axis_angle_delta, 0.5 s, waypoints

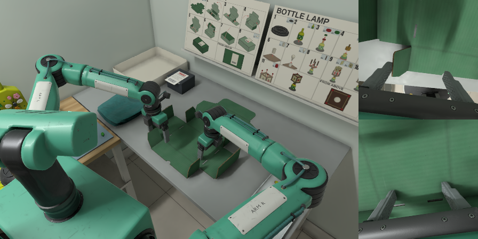R 600 -44 16, 3 13 -99, 98 -18 0, 90. L 520 154 78, -1 -7 -100, -19 -98 7, 101. Base. Camera -18 -377 837, 59 45 -67, 57 -82 -5

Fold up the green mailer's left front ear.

right position: -0.1 0.0 -1.5; rotation: 0.61 -0.25 -0.76 0.5; gripper: 9.0
left position: -1.1 -6.2 -1.9; rotation: -0.98 0.19 0.00 6.3; gripper: 10.0
base: 0.0 0.0 0.0
